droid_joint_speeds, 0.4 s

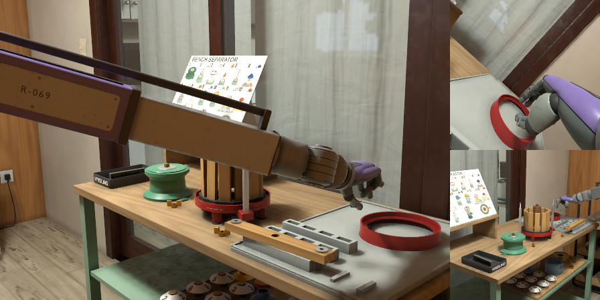R joints 24 72 240 78 -33 -92, 869 -225 116, 51 8 -86, 84 19 52, 22, tips 15 29 122, 23 66 123, 6 66 123, -9 31 78, -18 32 70. Torso joints 696. Base. Camera -13 -948 456, 56 80 -20, 82 -58 -2

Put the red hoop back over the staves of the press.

[0.13, -0.12, 0.115, 0.33, -0.23, -0.42, 0.77, 0.000, 0.000, 0.000, 0.000, 0.000, 0.000, 0.000, 0.000, 0.000, 0.000, 0.000, 0.000, 0.000, 0.000, 0.000, 0.000, 0.000, 0.000, 0.000]
